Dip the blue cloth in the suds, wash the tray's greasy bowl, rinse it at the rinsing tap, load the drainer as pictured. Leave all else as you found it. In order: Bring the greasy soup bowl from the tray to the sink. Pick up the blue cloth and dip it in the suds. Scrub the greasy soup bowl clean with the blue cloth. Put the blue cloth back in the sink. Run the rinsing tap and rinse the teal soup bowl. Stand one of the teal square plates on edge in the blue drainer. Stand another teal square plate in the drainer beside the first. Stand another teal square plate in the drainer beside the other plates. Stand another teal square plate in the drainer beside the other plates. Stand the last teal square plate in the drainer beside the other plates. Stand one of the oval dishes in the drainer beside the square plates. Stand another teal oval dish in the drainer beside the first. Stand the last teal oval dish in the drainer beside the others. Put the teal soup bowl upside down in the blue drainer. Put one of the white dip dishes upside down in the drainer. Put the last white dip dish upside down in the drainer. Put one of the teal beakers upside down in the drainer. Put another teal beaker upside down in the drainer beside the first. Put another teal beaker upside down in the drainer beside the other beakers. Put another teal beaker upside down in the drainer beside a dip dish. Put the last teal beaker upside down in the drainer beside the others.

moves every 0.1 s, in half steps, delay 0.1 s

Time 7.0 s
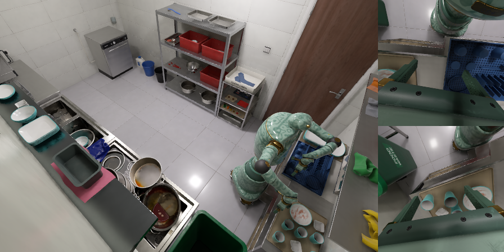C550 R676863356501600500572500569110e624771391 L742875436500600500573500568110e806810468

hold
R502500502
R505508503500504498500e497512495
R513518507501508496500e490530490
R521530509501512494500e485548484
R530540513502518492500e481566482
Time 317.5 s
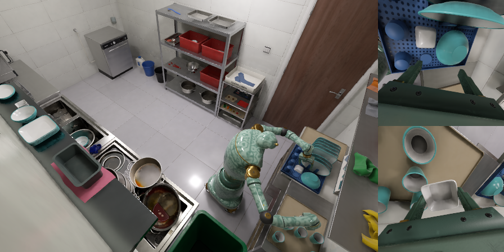C550 R730879344537589528496472596075e638840331 L775884451519589458561456434089e741860536

R544468608520488476500 L488466479455514509500
R543466605520490476500 L488466481455514509500
R543468605521490478500 L486466481455514511500
R544466608522488476500 L486464481455514511500
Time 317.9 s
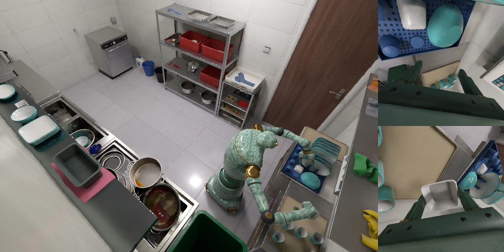C550 R738873363547578541485462591075e641840332 L773877447509574433559442444089e737868542

R543468605520488476500 L487462483455514509500
R541466605520488476500 L485462483455514509500
R541464605520490476500e539506508 L485462484455514509500
R540464607520490476500e545506512 L485462484453514508500
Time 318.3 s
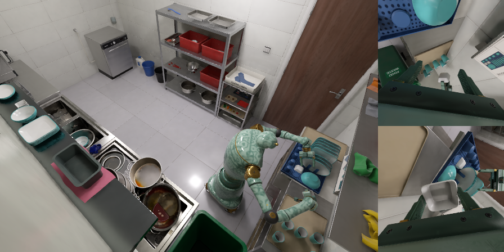C550 R748865388556561556468453582075e649842333 L770868443495544410558428461089e733877543

R539466605520488476500e548512514 L487462485455514509500
R539464605520488476500 L487460485455514509500
R539466605520490476500 L486462487455514511500
R539466603519490478500 L486464489457514509500
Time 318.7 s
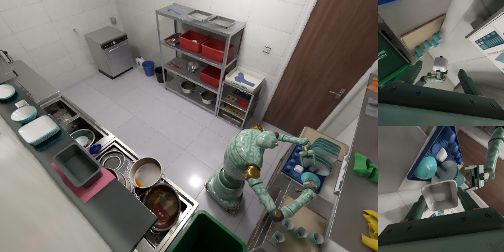C550 R755858407559546567455450574075e660844337 L767861441485516402560423478089e729886538

R535468593517490479500 L486466491461512508500
R526474571514494483500 L490472492470510506500
R515484546511496488500 L493482494479508504500
R507490524 L495492497489504502500
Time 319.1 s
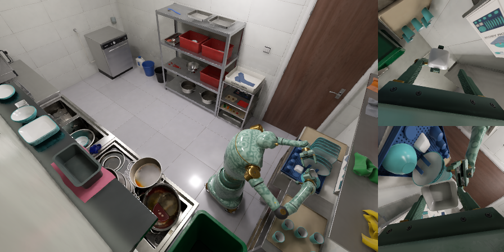C550 R761853423560531574445448566075e669848342 L766855439477492403562422492089e726891531

L496496499
hold
hold
hold
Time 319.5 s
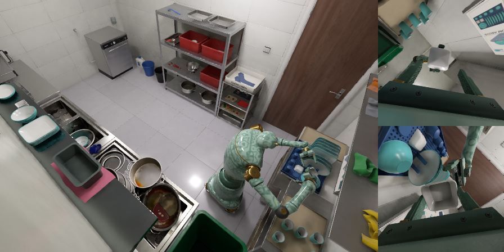C550 R762853424560531574445449566075e670849343 L765855439477492403562422492089e726891531

hold
hold
R498500500
hold
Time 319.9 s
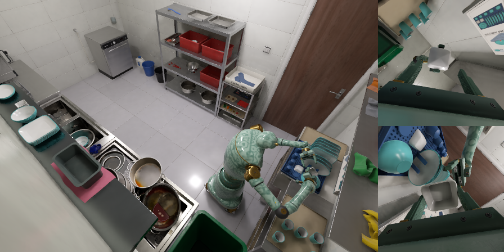C550 R762853424560531574445449566075e670849342 L765855439477492403562422492089e726891531

hold
R498498500
hold
L497500497500500500487
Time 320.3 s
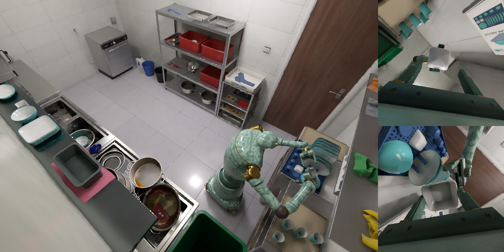C550 R761853423560531574445448566075e670849342 L765855439477492403562422492089e726891531

L492502480
L488502461
L487502444
L485502437
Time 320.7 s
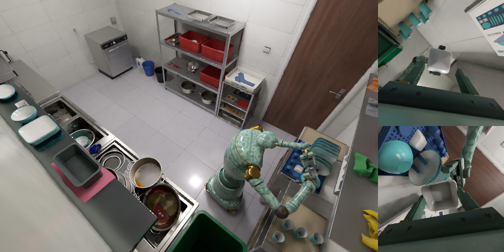C550 R761853423560531574445448566075e670849342 L764856432477492403562422492076e726892526

L488500452
L492500472
L496500489
hold
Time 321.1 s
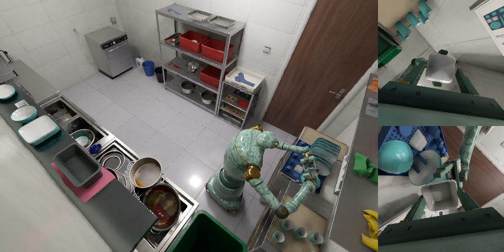C550 R761853423560531574445449566075e670849342 L762856424477492403562422492076e726892521

hold
L498498502500500500460
L498498502500500500460
L498500500500500500460
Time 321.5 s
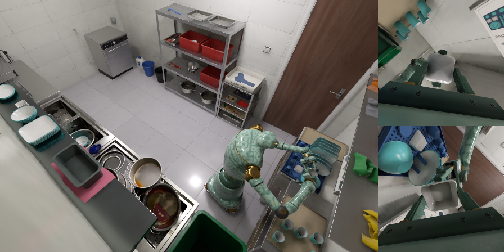C550 R761853423559531574445449566075e670849342 L762856424477492403563422492062e726892521

L498500500500500500490
L498500500500500500490
L498500502500502500490
hold
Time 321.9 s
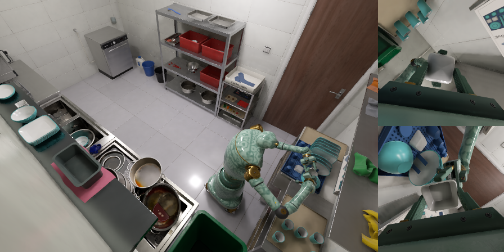C550 R761853423559531574445449566075e670849342 L762856424477491403563423492062e726892521

hold
hold
hold
L498500500
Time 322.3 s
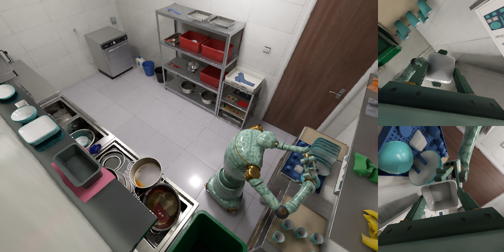C550 R761853423559531574445449566075e670849342 L762856424477491403563423492062e726892521

hold
hold
R500498502500500498519
hold
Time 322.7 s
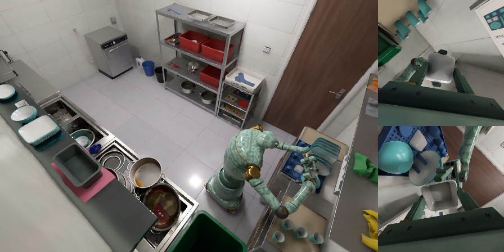C550 R761853423560531574445449566086e670849342 L762856424477491403563423492062e726892521

R498500502500500500500
hold
R493496494 L501500504
R485490483 L506502510502498498500
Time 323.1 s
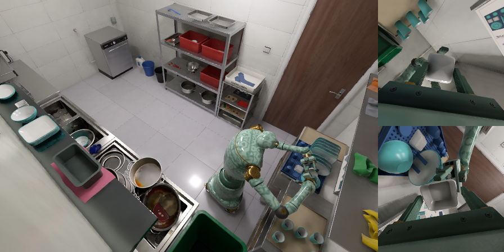C550 R761853423560531574445449566094e669849342 L762856425477492403563423492062e726891521

R474488468498498502500 L509508514509496498500
R459488452493496503500 L509514516517494497500
R451496442485490503503 L505520513526492495500
R449508440475484503500e459484481 L497520505536490493500
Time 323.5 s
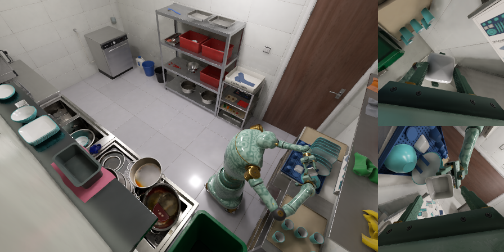C550 R753851413557536574443452567095e661848338 L764859427481504402561423485062e728889526

R451520440470478506500e466480485 L494522501545488491500
R451526440466476507500 L492522500547486492500
R453530441463474508500 L492522500547486492500
R454530439461474508500 L492520500547486492500
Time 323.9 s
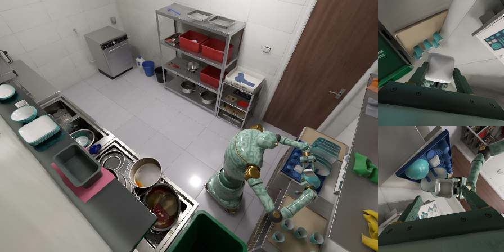C550 R743856401543555571434465567097e655844335 L763864427491537407559427466061e734879532

R454530437462474506500 L493520503547486492500
R452530439463474508500 L493520505547486492500
R452530437463476508500 L490518506547488492500
R454530437461476508500 L490516506547488492500
